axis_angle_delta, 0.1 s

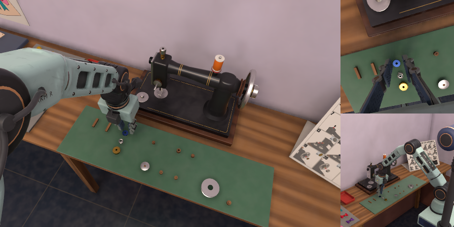R 589 40 46, 11 1 -99, -2 -100 -1, 28. Base. Camera 244 -183 750, 53 12 -84, 31 -95 6

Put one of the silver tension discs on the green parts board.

position: 0.7 -0.6 1.1; rotation: -0.02 -1.00 0.00 8.1; gripper: 3.2
base: 0.0 0.0 0.0
